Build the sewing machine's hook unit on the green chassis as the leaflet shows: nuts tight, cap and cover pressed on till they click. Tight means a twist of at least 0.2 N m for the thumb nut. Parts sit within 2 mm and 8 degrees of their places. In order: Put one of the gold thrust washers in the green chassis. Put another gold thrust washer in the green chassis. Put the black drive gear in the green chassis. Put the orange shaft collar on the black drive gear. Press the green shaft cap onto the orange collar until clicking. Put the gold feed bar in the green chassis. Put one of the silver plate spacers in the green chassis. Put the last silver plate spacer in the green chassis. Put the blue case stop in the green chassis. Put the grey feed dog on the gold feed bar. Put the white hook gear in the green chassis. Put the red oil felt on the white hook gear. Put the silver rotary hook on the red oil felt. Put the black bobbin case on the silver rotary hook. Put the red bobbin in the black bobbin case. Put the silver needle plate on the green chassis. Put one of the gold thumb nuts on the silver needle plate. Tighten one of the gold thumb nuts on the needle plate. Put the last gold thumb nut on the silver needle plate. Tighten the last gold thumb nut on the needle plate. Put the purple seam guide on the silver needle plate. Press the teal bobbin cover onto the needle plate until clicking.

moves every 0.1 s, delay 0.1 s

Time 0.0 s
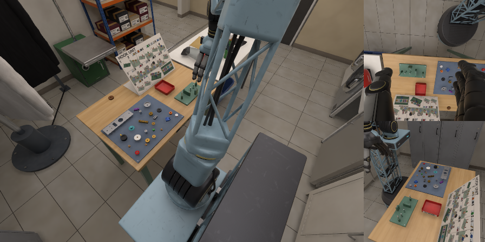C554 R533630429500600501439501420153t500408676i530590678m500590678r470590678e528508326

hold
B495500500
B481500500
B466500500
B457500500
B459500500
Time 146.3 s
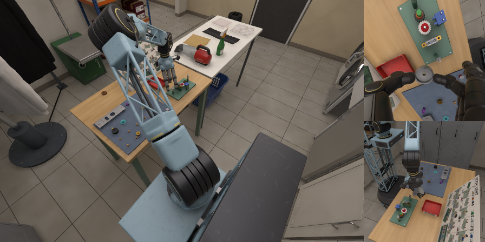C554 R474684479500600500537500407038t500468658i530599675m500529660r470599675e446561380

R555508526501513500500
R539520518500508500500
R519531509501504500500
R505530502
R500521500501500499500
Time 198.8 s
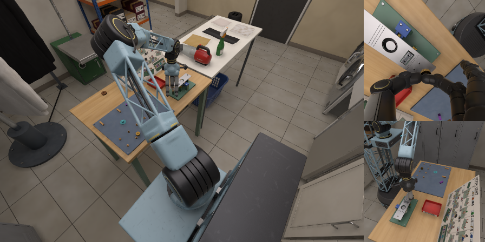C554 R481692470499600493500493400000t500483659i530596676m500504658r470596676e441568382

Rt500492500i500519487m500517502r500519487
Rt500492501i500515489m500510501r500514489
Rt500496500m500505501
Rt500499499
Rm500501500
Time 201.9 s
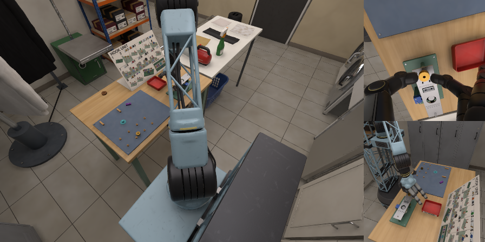C554 R481693469496600508435492576026t500474658i530624657m500523660r470624657e494543383

R501500500500451501500
R502499500500451501500
R500500499500451501500
R500501500499451501500
R501500500499451500500
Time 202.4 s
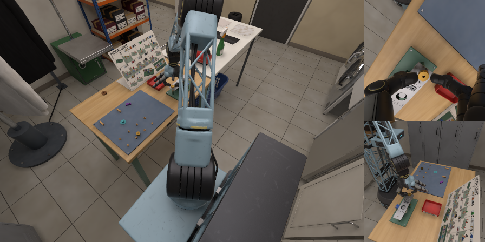C554 R481693469492600501400492494026t500474658i530624657m500523660r470624657e511546386

R501499501500451500500
R500500500500451501500
R500500500500453501500
R500501500500468500500
R500500500500487500500
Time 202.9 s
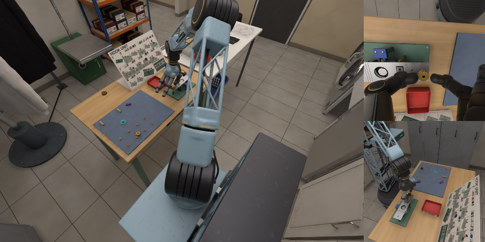C554 R481693469494600494445492417026t500474658i530624657m500523660r470624657e522553390

hold
hold
R500500500499501500500
R500500501497500500500t500502500m500498500
Rt500505500m500495500
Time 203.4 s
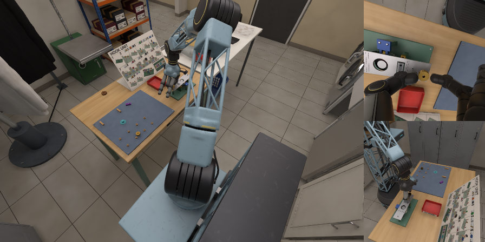C554 R481693469495600493454492411026t500474658i530624657m500523660r470624657e524554390

hold
Rt500504500m500495500
Rt500499500m500499500
Rt500500499i500498501m500497498r500498501
R500500499500504499500t500502498i500494505m500495497r500493506
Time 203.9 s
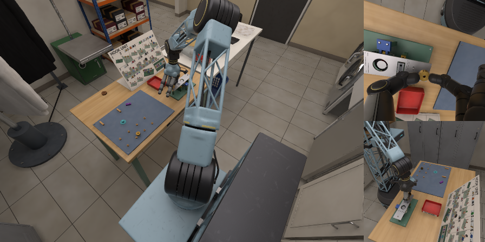C554 R482693469495599491455490411019t500478658i530624657m500519660r470624657e524556391

R500500499500522499500i500493506m500496498r500492506
R500500500500541500500t500504499i500492506m500494498r500493506
R500500500500549500500t500504499i500492506m500494498r500492506
R500500500500550500500i500492506m500493497r500492505
R499501499500550500500t500505498i500492505m500492496r500492505
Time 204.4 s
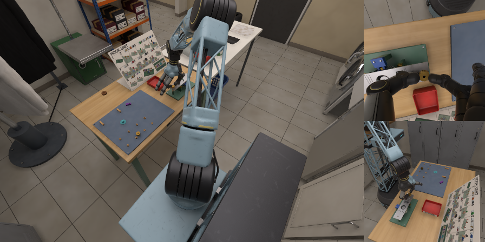C554 R481693469492599494418490444018t500478658i530615665m500519660r470615665e519552389

R499501500500550500500i500492505r500492505
R499501500500549499500i500492505r500492505
R499501500500549499500i500492505r500492505
R499501500500549500500i500492504r500491504
R500501500500549500500
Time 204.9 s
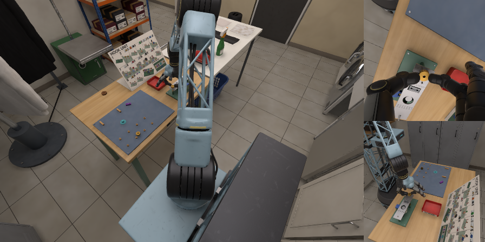C554 R481693469491599503406490533018t500478658i530603673m500519660r470602673e507545385

R500501500500548499500
R500501500500548499500i500497501r500498501
R500501500500547499500
R500501500500547499500
R500501500500548499500
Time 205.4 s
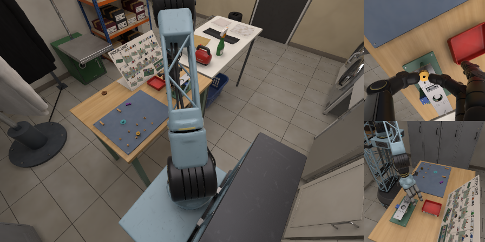C554 R481693470496599510469489594018t500478658i530595676m500519660r470595676e488542382

R500501500500548500500
R501501500500547500500
R501501500500547499500
R501501500500547499500
R501501500500547499500
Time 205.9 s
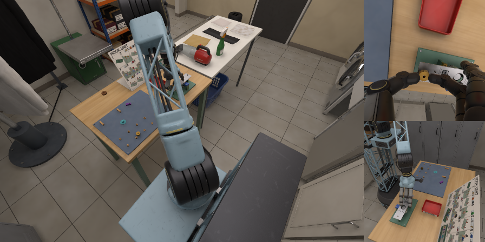C554 R481693470505599509554490584018t500478658i530595676m500519660r470594676e468546379

R501500500500547499500
R501500500500548499500
R501501499500548499500
R501501499500547499500
R501500499500547499500
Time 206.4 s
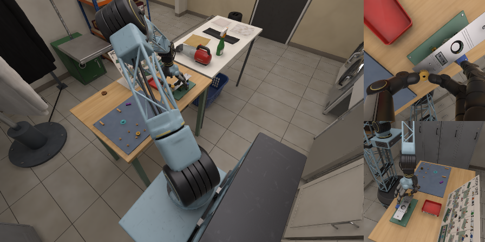C554 R481693470510599502599490510017t500478658i530595676m500518660r470594676e452555379

R501500499500547500500
R501501499500547500500
R501501499500548499500
R501501500500548499500
R501501500500547500500
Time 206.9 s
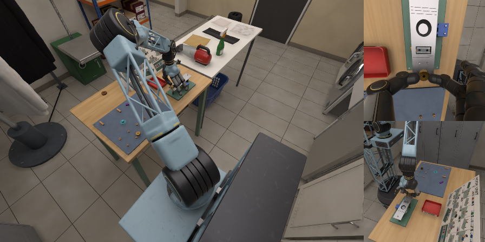C554 R481693469508600493570490429018t500478658i530595676m500518660r470594676e443565380

R501501499500547500500
R500501500500544500500
R500501500499528500500
hold
R500500500500501500500
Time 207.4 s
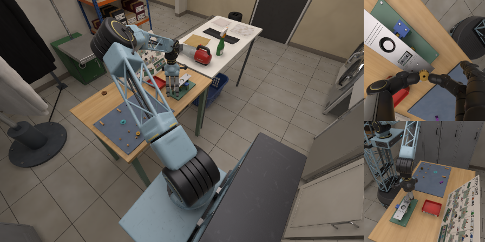C554 R481693469500599490501490401018t500478658i530595676m500518660r470594676e440571382

hold
Rt500503498m500493497
Rt500501499m500498499
Rt500499500m500501500
hold
Rt500499500m500502500
Rt500498500m500502500
Rt500497500m500503500
Ri500514493m500503500r500514493
Ri500520489r500517491
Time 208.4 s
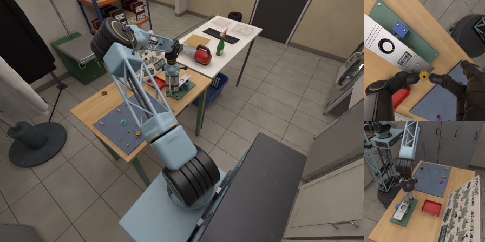C554 R481693469500599490500490401022t500476658i530595676m500521660r470594676e440571382

Ri500520488r500517490
R500500499500497500500i500515489r500516489
R500500499500480500500i500511492r500513490
R500500499500461500500i500507494r500509492
R500499500500453500500r500505496e504489496
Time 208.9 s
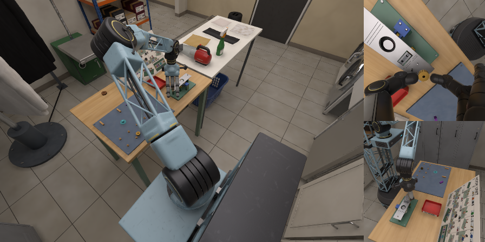C554 R481693469501599490512490401026t500475658i530621660m500523660r470619661e441570382

R499500500500452500500i500501499
R499500500500452500500i500504496r500501499
R500499499500452500500
R501499499500452500500r500501499
R500499500500452500500i500504496r500505496
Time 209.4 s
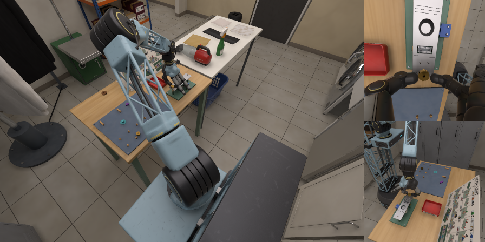C554 R481693469509599495585490448026t500475658i530622659m500523660r470622659e445562380

R499500500500453500500i500503497r500505496
R500500499500454500500r500502498
R500500499500454501500
R500499499500454501500
R500499500500454500500
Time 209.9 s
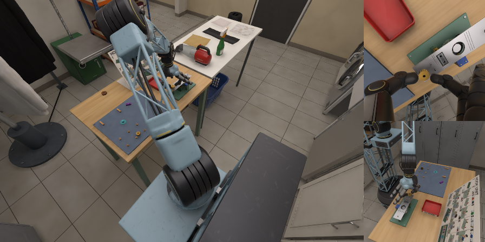C554 R481693469510599504594489533026t500475658i530621660m500523660r470624658e455552379

R500500500500454500500
R500500500500454501500i500503497
R501500499500454501500
R500499500500454501500
R499499499500454501500i500503497
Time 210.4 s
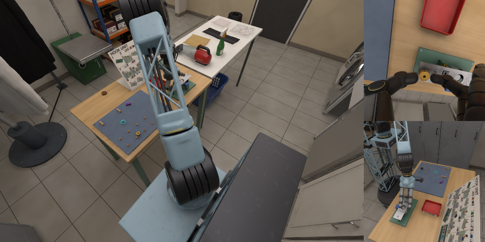C554 R481693469504599510535489593026t500475658i530620661m500523660r470623659e472544379

R500500500500454501500
R501500499500454501500
R501500500499453501500i500503497
R501500500499453500500
R501500500500452501500i500503497
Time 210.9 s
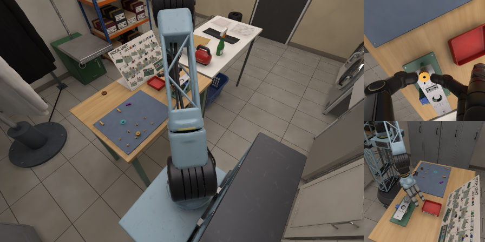C554 R481693469495599509451490586026t500475658i530619662m500523660r470623659e492542382

R500500500500452501500i500503497
R501500500500452501500i500503497
R500500500499451501500
R500500500499450500500i500505496
R501500500500450500500i500506495
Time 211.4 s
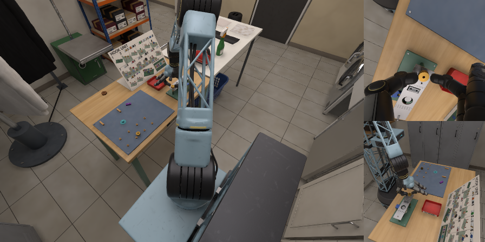C554 R481693469490599502401490514026t500475658i530615665m500523660r470623659e510546386

R500500500500450501500
R501500500500450501500i500505496
R501500501500450500500i500505496
R500500500500463500500i500505496
R499500500499484500500i500503497
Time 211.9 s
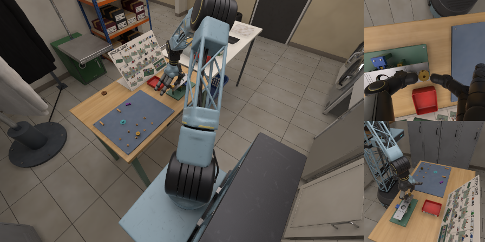C554 R481693469493600493431490428026t500475658i530621660m500523660r470623659e521553390

R500500499499497500500
hold
hold
R500500500
R500501501m500499500r500502498
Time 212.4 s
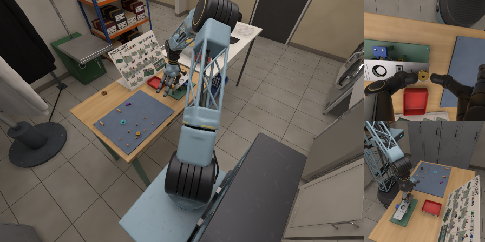C554 R481693469494599491443490419026t500475658i530624657m500523660r470623659e523555391

Rt500504500m500496500
Rt500505500m500495500
Rm500495500
Rt500499500m500495500
Rt500499500m500498499
Rt500502498i500497503m500496497r500501499
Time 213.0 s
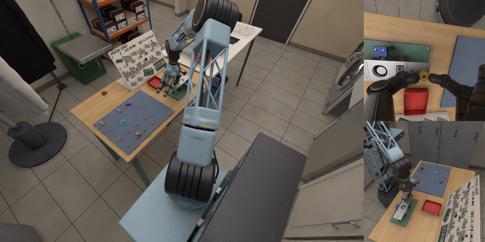C554 R481694469494599491442490419019t500477658i530624657m500519661r470622659e522555391

Ri500493506m500496497r500498502
Rt500504498i500493506m500496498r500496503
R500500500501513500500t500503499i500494505r500496503
R500500500501534500500i500494504r500497502
R500500500500547500500
